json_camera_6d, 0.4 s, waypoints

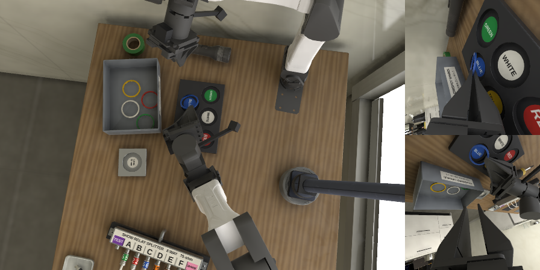R -57 -181 818, -28 66 70, 74 61 -28, 18. L -29 -71 939, -28 -76 59, 16 57 81, 2. Camera 947, 0 -16 -99
{"right": {"position": [-0.057, -0.181, 0.818], "rotation": [0.607, -0.440, 0.662, 0.743, 0.609, -0.277], "gripper": 0.018}, "left": {"position": [-0.029, -0.071, 0.939], "rotation": [0.946, -0.321, 0.042, 0.156, 0.566, 0.809], "gripper": 0.002}}

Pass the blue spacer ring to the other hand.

{"right": {"position": [-0.057, -0.181, 0.818], "rotation": [0.605, -0.446, 0.660, 0.747, 0.605, -0.276], "gripper": 0.018}, "left": {"position": [-0.029, -0.071, 0.939], "rotation": [0.946, -0.321, 0.042, 0.156, 0.566, 0.809], "gripper": 0.013}}
